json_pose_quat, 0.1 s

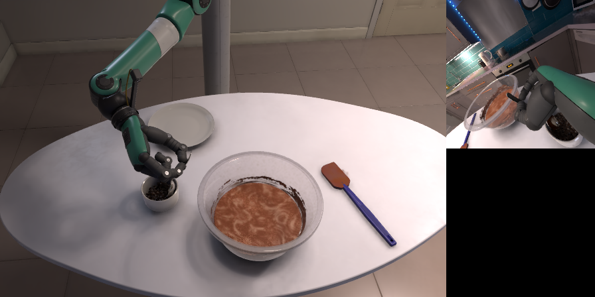R 596 -565 141, 61 64 -47, 71 -70 -2, 0, tips 25 43 133, 28 67 135, 9 55 84. Camera 1110 -813 787, -57 39 -72, 57 82 0
{"arm": {"position": [0.596, -0.565, 0.141], "rotation": [0.206, -0.792, -0.328, -0.472], "gripper": 0.000, "thumb": [0.025, 0.043, 0.133], "index": [0.028, 0.067, 0.135], "middle": [0.009, 0.055, 0.084]}}

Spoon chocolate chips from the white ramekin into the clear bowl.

{"arm": {"position": [0.599, -0.561, 0.129], "rotation": [0.197, -0.805, -0.347, -0.438], "thumb": [0.025, 0.047, 0.132], "index": [0.028, 0.064, 0.133], "middle": [0.009, 0.054, 0.085]}}
